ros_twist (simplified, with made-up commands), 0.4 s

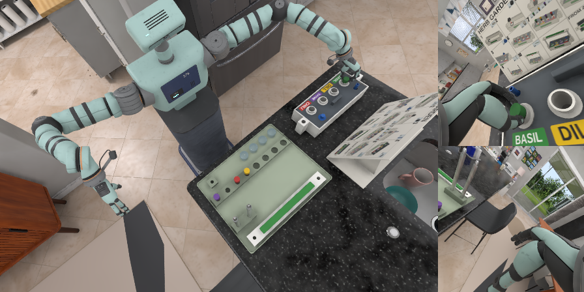R 415 -438 1190, 0 0 -100, 98 -18 0, 81, tips 13 -10 103, 18 89 104, 3 90 105. L 503 650 1025, 2 -2 -100, -89 -46 -1, 19, tips 13 -23 105, 20 -56 105, 6 -54 105. Base. Camera 795 -179 1904, -41 15 -90, 59 80 -13

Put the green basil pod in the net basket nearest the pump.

right_twist: {linear: {x: 0.000, y: 0.000, z: 0.000}, angular: {x: 0.00, y: 0.00, z: 0.00}}
right_gripper: {position: 0.081}
right_thumb: {thumb_x: 0.000, thumb_y: 0.000, thumb_z: 0.000}
right_index: {index_x: 0.000, index_y: 0.000, index_z: 0.000}
right_middle: {middle_x: 0.000, middle_y: 0.000, middle_z: 0.000}
left_twist: {linear: {x: -0.001, y: -0.001, z: -0.010}, angular: {x: 0.00, y: 0.00, z: 0.00}}
left_gripper: {position: 0.004}
left_thumb: {thumb_x: 0.000, thumb_y: 0.000, thumb_z: 0.000}
left_index: {index_x: 0.000, index_y: 0.000, index_z: 0.000}
left_middle: {middle_x: 0.000, middle_y: 0.000, middle_z: 0.000}
cmd_vel: {linear: {x: 0.000, y: 0.000}, angular: {z: 0.000}}
